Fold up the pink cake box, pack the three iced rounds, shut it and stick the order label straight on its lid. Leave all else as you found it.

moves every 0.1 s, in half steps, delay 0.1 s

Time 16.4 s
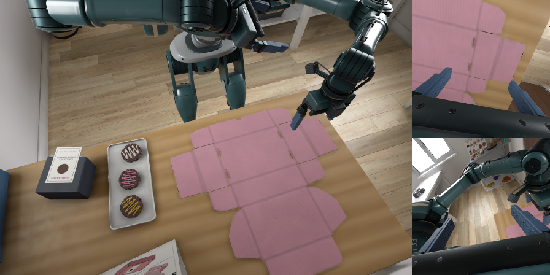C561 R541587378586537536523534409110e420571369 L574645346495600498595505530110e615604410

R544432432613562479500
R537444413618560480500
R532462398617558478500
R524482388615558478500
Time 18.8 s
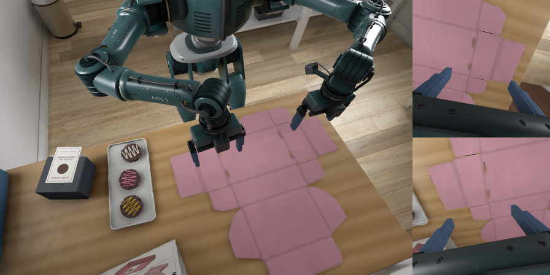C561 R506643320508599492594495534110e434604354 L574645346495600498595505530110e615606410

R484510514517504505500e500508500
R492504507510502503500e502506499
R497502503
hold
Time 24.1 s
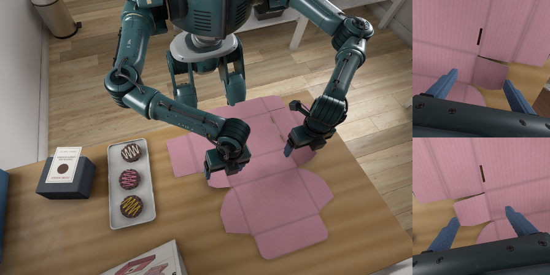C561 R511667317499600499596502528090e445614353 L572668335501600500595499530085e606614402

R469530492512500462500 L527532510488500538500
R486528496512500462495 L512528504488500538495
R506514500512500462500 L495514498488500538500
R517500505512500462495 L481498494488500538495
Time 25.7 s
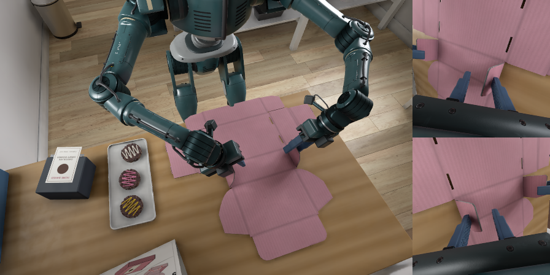C561 R521662320547587514583450525040e434623355 L561663332452586485582550526041e613623410

R536530511 L462530488
R531534510 L469534490
R524536508 L478536491e487508492
R517532505 L484534497e489510493
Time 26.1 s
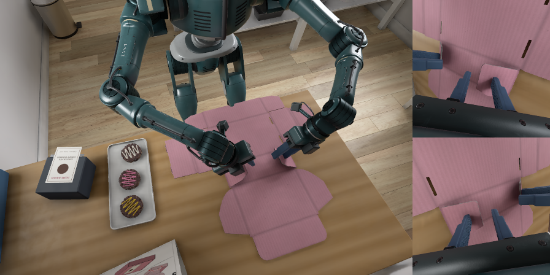C561 R529668323547587514583450525040e440625355 L553669329452586485582550526041e609626407

R508522504 L491520499e495506498
R496504501 L501504502e501504502
R470474500501500502500 L522476515501500497500e519488512
R442440504498496505500 L544446533502502495500e539472527
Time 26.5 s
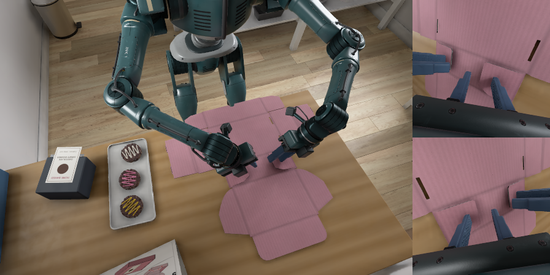C561 R531671323548587514583450525039e441627355 L552672329452587485583550526040e607627406

R435430527485476505500 L544434559498516488500
R448448552476450504500 L528450579493534481509
R476470559468430501500e468480505 L505468592486554477500
R500486553464418496500 L485480596481568477515
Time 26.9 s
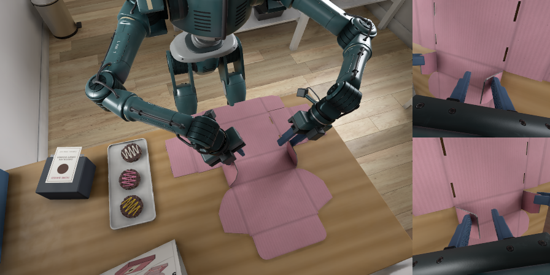C561 R519660329542590513579457544040e430621356 L559661340458590488589543515045e616621413

R518502540464414494500 L465492593479578478500
R528512526466414493500 L450504581477580478512
R535522520463414492500 L441514574477582478500
R537530515463414492500 L441518572479582476513e487490481
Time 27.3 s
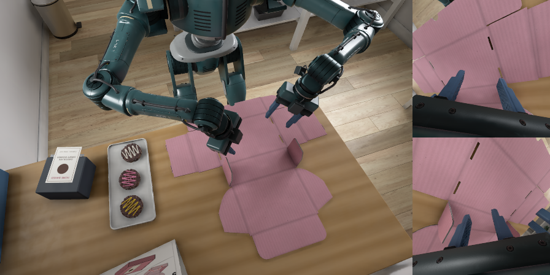C561 R522659337538591513535473590040e431621356 L553659359469595492589525461068e621619418

R541554515466420493500 L439520568479580478500
R543570514470430494500e540526499 L436526565480576479522
R529554509482456496500e523516500 L435540557481568481500
R510518503491482499500 L439548545484556484500
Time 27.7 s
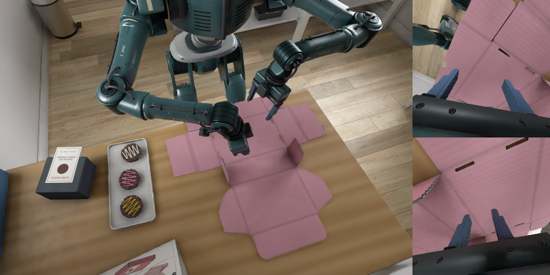C561 R530670341536593512479496598040e439626355 L540664373481598490554502416090e617618413

L461534527490534491500
hold
L498500501
hold
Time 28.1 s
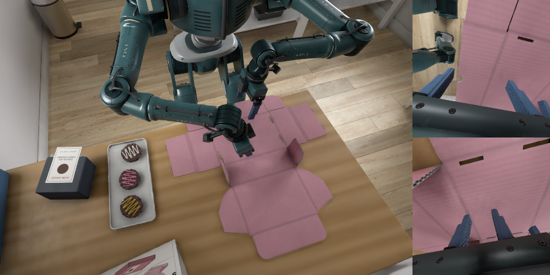C561 R531672341536593511471500596040e440626355 L531671380486598487529491405101e611620408

R500502500 L500504500
R495514504500502500500 L499518504
R493526509500504500500 L496534508500502500500
R494528506 L496536506
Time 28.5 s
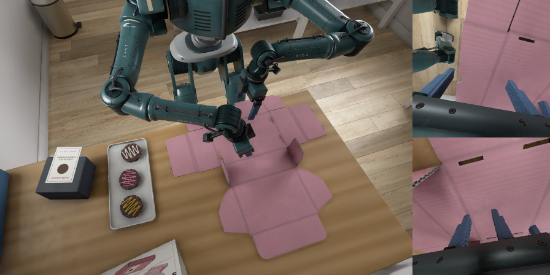C561 R531673341536593510471500596040e439626356 L531672380486598487530491405101e611621408

R499524503 L500530500
R498520501 L503518490503500501500
L506508481
L508504476
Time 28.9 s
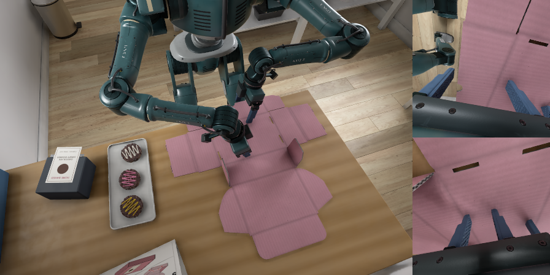C561 R531676342537592510473501596040e438628356 L531678380486598487529492405100e611625409

L508506476504500501500
L507502478514500504500
L505496479521500505500
L505486479517498505500
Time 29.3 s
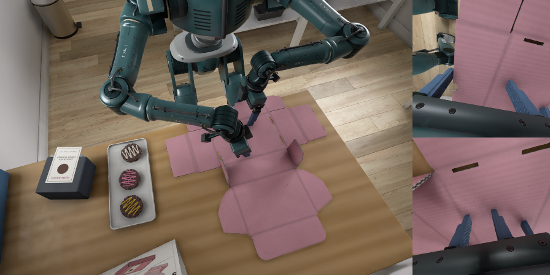C561 R530676342537592509473501596039e438628356 L531677378485598492528497404101e611624409

L507474476506498504500
L507460472493498505500
R500520506 L508452468483498506500
L508452463477498506500
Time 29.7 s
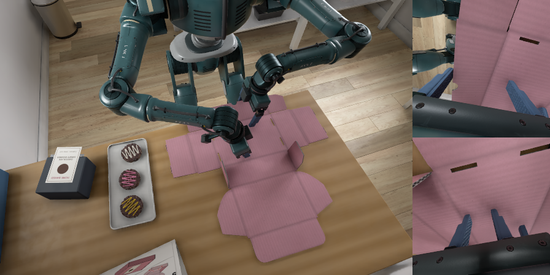C561 R530676341537593509473501596038e438628356 L532673375482598498527503404103e611622408

L511454458473498507500
L511460454468498507500
L511468454468498507500
L511478460473500507500
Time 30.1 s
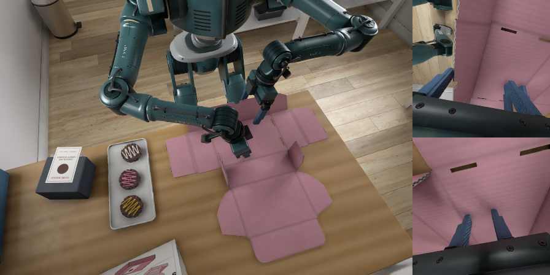C561 R530676341537593509473501596038e438628356 L534663370477596483527489404102e615619411

L508482474479500507488
L496490518490500501500
L483498561500498494482e496488495
L476518583511496488500
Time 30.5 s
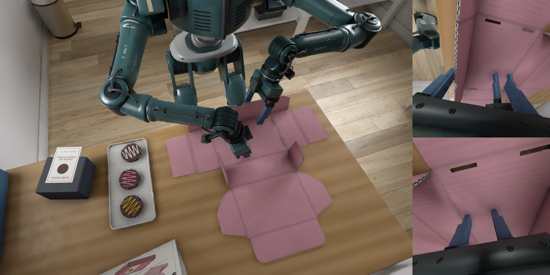C561 R530676341537593510473501596039e438628356 L534660367473592470528478407091e618619414

L479536578514496486500
L487530547512498492500
L496512518
hold
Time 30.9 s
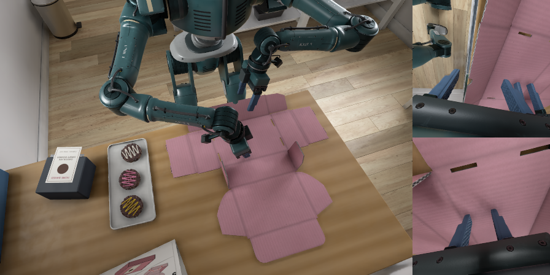C561 R530676341537592510473501596039e438628356 L530665382481595477528482406082e614619410

hold
L503528497501502496494
L506552494502504493488
L506546487498504494500
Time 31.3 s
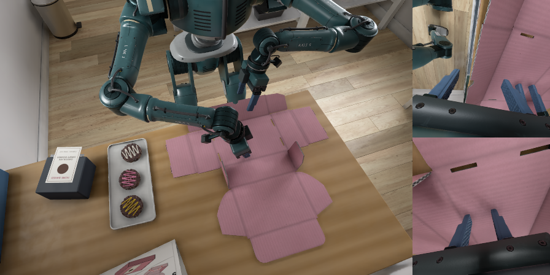C561 R530676341537593509473501596039e438628356 L530667382483596477527483405081e614620410

L505522483493502498493
L507508476494500502500
L508498469496500506495
L508484469493502511500
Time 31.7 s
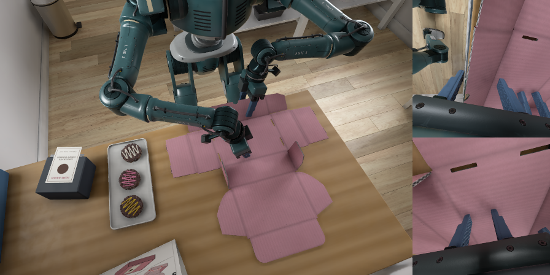C561 R530676341537593510473501596039e438628356 L532673378484596475526480405065e614623411

L509474471488504515495
L507470472486504515500
L508470469484506516494
L510474467482506515500
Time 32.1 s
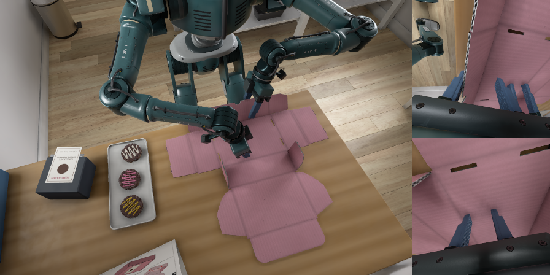C561 R530676341537593510473501596039e438628356 L533669373475592469526476406056e618622415

L511478464479506514494
L511488460484506514500
L513496453491506516491
L513508453495504510500
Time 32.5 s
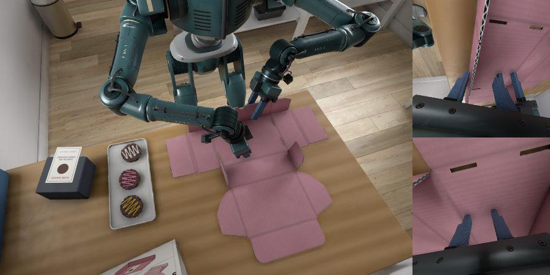C561 R530676341537593509473501596038e438628356 L535664366464584460524467409046e622623422

L513514453497502503497
L511522458498500501500e495504493
L511528464e493504492
L510536467
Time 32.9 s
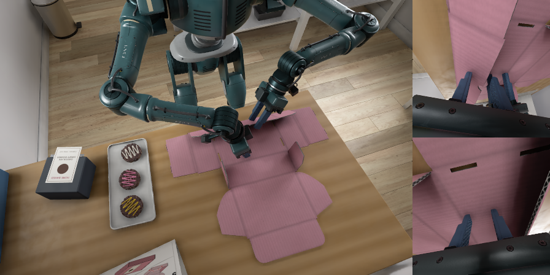C561 R530676341537593509473501596038e438628356 L537667358459582460524467409037e622624422

L510546469
L508546474
hold
hold
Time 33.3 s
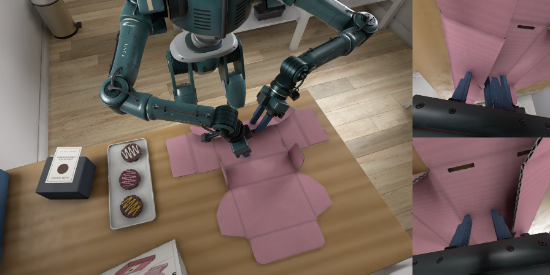C561 R530676342537593509473502596038e438628356 L538668356457581460524468408037e622625422

hold
hold
hold
L506532481
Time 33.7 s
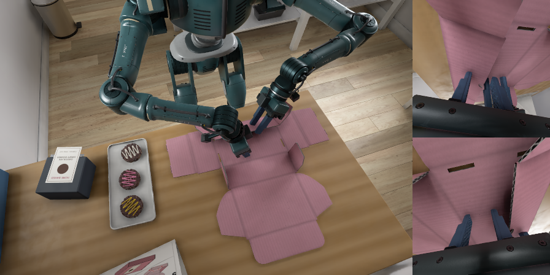C561 R530676342537593509473502596038e438628356 L538669356457581461524468408037e622625422

hold
hold
hold
hold
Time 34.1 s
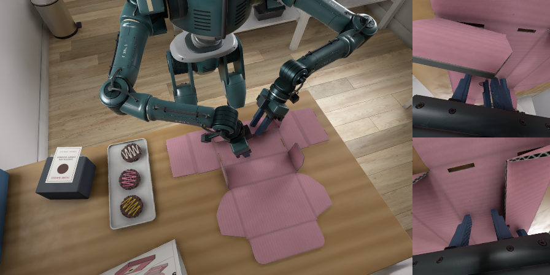C561 R530676342537593509473501596039e438628356 L538671355458582460524468408037e622626422

hold
hold
hold
hold
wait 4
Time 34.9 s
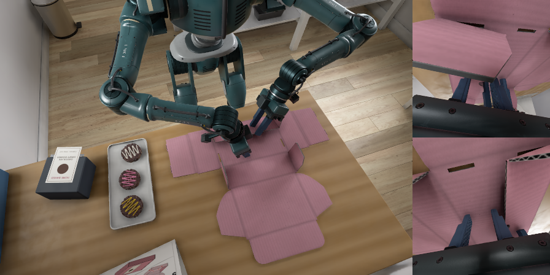C561 R530676342537593509473501596039e438628356 L538671355458582460524468408037e622626422

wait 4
L505514490
L503484508499496496500
L502448531502496495500
L507426557510496492500
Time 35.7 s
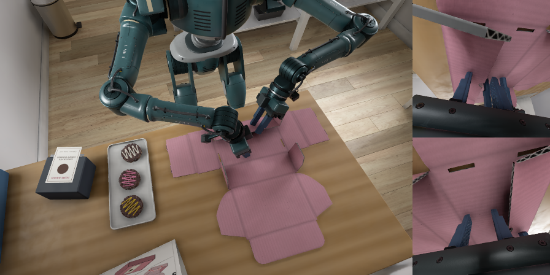C561 R530676342537592510473501596039e438628356 L538668357460582460525468409035e622625422

L515428573518496490500
L522452588525496487500
L529476600532496482496
L532492603534496482500e509466514
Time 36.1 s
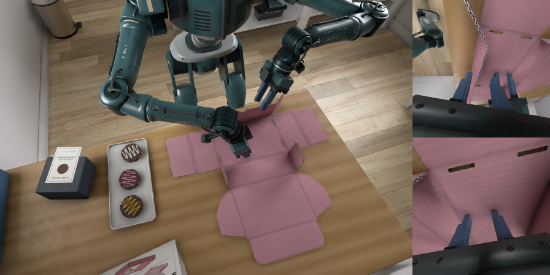C561 R530676342537592510473501596039e438628356 L541655373467590471525479406035e625616424

L536502602534496482497
L548526589530496483500
L556552569524498485500
L547578543516500490500
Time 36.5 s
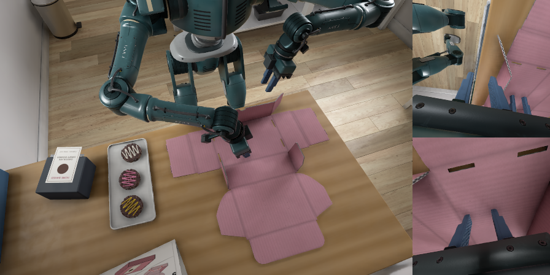C561 R530676342537592510473501596039e438628356 L550658393480597491527496404030e628612429

L532588518509500495500
L517562507
hold
L500502500
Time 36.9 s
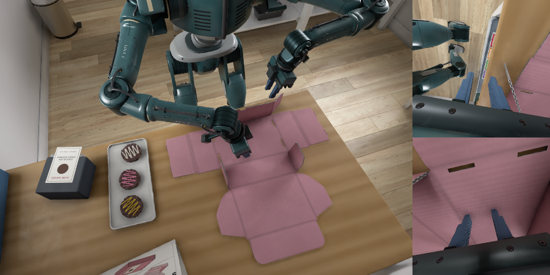C561 R530676342537593510473501596039e438628356 L556672397483598496526501404030e631618436

hold
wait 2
L501502497
L501502496
hold
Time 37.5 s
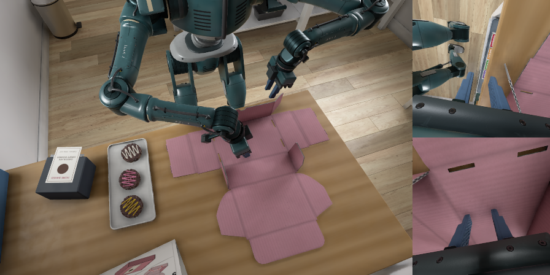C561 R530676342537593510473501596039e438628356 L556672396483598496527501404030e631618436

hold
hold
L516504484500504500506
L529506468500504500516
L538504459500502500500
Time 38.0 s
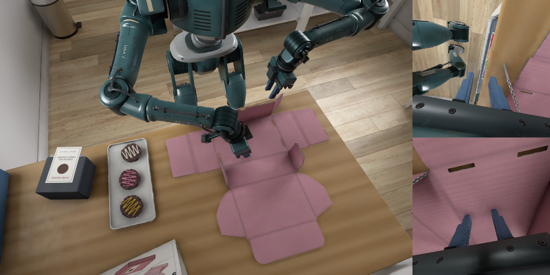C561 R530676342537593510473501596039e438628356 L557672395483598496526501403031e631618437

L542502458500502500516
L540502456
L533502455500500500506
L511500452e491494474
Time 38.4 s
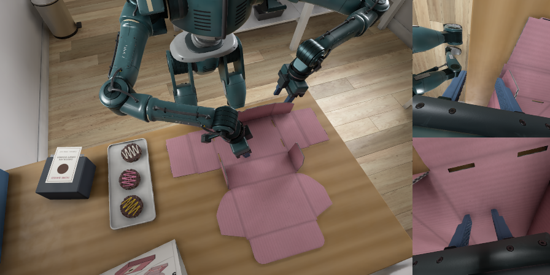C561 R530676342537593510473501596039e438628356 L565673387483598496524500403056e632617438

L491500450
L473502452
L466502457
L460500459
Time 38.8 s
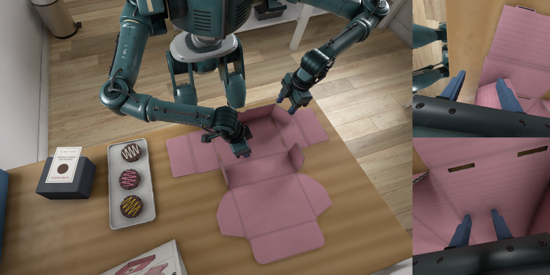C561 R530676342537593510473501596039e438628356 L564673377483598496524501403061e629617431

L458500458500500500488
L457502469
L459502485498500501475
L459502493
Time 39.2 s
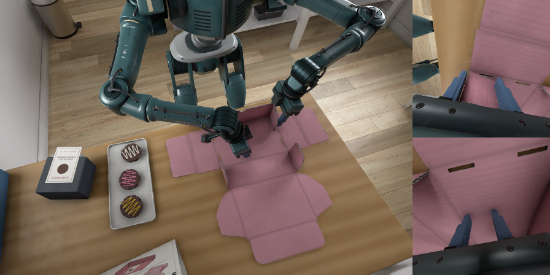C561 R530676342537593510473501596039e438628356 L556673369483599497524501403051e622618420

L461502492498500501480
L466502493
L472502493497500503490
L478502497496500501490
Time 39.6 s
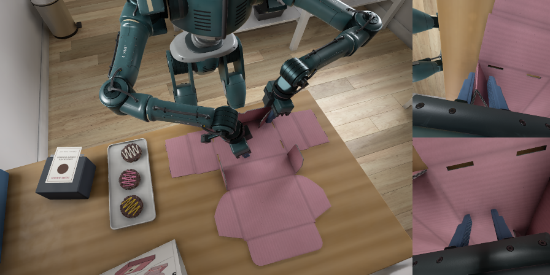C561 R530676341536593509473501596039e438628356 L549673369484599498524502403024e619619415

L481502500496500501490
L487502500497500503500
L495502498497500503512
L501500491
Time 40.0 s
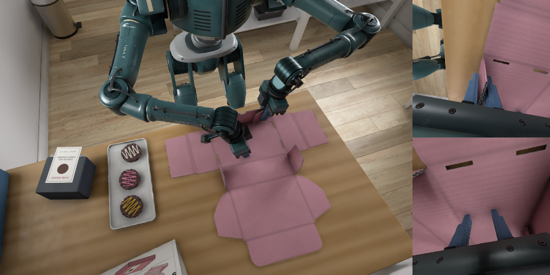C561 R530676341536593510473501596039e438628356 L546673370484599497524501403012e617619414

L504496488500500500521
L505488485e498486494
L505482483500500500519
L505472483
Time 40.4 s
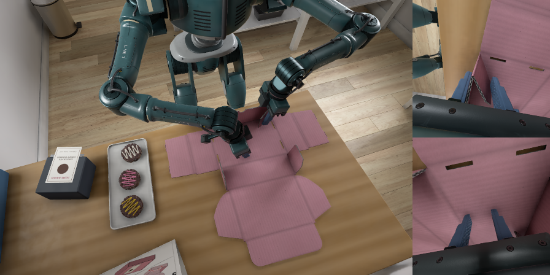C561 R530676341536593510473501596039e438628356 L546672368484599496524500403038e617618413

L505460483500500500513
L504438488
R502512506 L501424485501500502500
R495472493 L493436456499500504500
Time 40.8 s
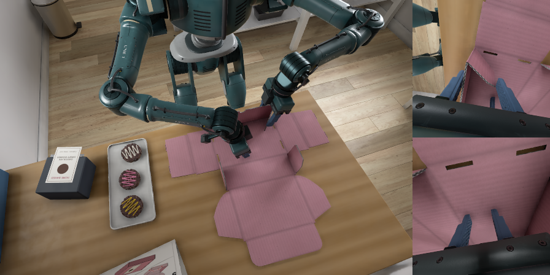C561 R530676341536593510473501596039e438628356 L547663365484599496524500403060e616614412

R485424486501500502500 L483466423497500510488
R469392496498504507500 L479494404495500517500
R452400526496506514500 L477516406495500521481e463516468
R440430557495504517500 L481548428495500521500
